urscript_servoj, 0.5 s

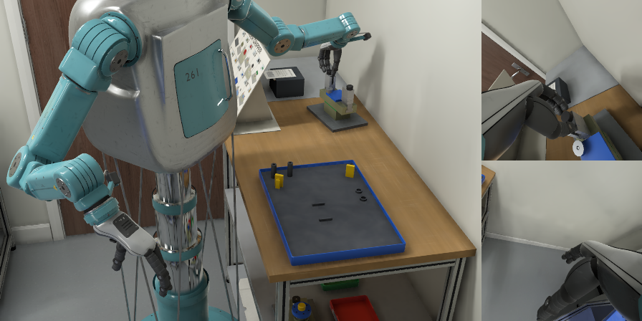R joints -22 29 46 124 53 -83 -15, 287 -482 1093, 0 0 -100, 100 0 0, 96, tips 15 -12 123, 21 106 124, 4 106 125. L joints 7 45 49 51 -14 -91 88, 123 782 1007, 1 0 -100, 85 -53 1, 26, tips 16 -26 125, 23 -67 125, 6 -67 125. Torso joints 514. Base. Camera 910 -1150 1888, -44 73 -52, 86 51 -1
servoj([-0.3886, 0.5030, 0.7996, 2.1558, 0.9200, -1.4468, -0.2629]) # right
rq_move(0) # right
set_thumb([0.015, -0.012, 0.123]) # right
set_index([0.021, 0.106, 0.124]) # right
set_middle([0.004, 0.106, 0.125]) # right
servoj([0.1239, 0.7875, 0.8499, 0.8987, -0.2368, -1.5799, 1.5404]) # left
rq_move(187) # left
set_thumb([0.016, -0.026, 0.125]) # left
set_index([0.023, -0.067, 0.125]) # left
set_middle([0.006, -0.067, 0.125]) # left
set_torso([0.514])
set_base([0.000, 0.000, 0.0000])

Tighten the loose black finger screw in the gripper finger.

servoj([0.2257, 0.8307, 0.8108, 0.7605, -0.2862, -1.6083, 1.6543]) # left
rq_move(186) # left
set_thumb([0.015, -0.026, 0.125]) # left
set_index([0.023, -0.068, 0.125]) # left
set_middle([0.006, -0.068, 0.126]) # left
set_base([0.000, 0.000, 0.0001])
